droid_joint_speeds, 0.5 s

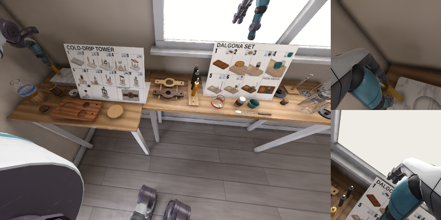R joints 118 38 -61 103 68 -88 40, 781 -78 382, -1 1 -100, 94 34 0, 119, tips 21 -14 152, 30 130 154, 6 130 155. L joints 5 81 31 74 55 -64 47, 562 963 136, 1 -1 -100, -47 -88 0, 18, tips 21 -31 153, 23 -84 154, 9 -55 86. Torso joints 374. Base. Camera 220 25 551, 52 19 -83, 35 -94 0

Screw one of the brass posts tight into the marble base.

[0.00, 0.00, 0.00, 0.00, 0.00, 0.00, 0.00, 0.00, 0.000, 0.000, 0.000, 0.000, 0.000, 0.000, 0.000, 0.000, 0.000, -0.48, 0.67, -0.35, -0.22, 0.51, -0.32, 1.58, 0.85, -0.001, -0.002, 0.000, 0.000, 0.000, 0.000, 0.000, 0.000, 0.009, 0.000, 0.000, 0.000, 0.000]
